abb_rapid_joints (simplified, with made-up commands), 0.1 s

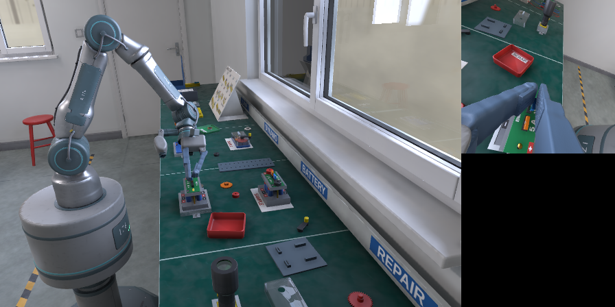R joints -24 19 128 -57 63 -41, 440 -25 123, 14 -76 -64, -97 -24 7, 4. Torso joints 64. Base. Camera 647 -1026 629, -7 92 -39, 100 5 -5
MoveAbsJ [-23.5,19.5,128.3,-57.1,63.2,-40.7], v10, fine, tool0;
g_MoveTo 3.5;
Set_torso [63.8];
Set_base [0.0,0.0,0.0];

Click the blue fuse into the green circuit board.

MoveAbsJ [-23.7,19.5,128.5,-57.5,63.1,-39.8], v20, fine, tool0;
g_MoveTo 0.0;
Set_base [0.1,-0.2,0.0];
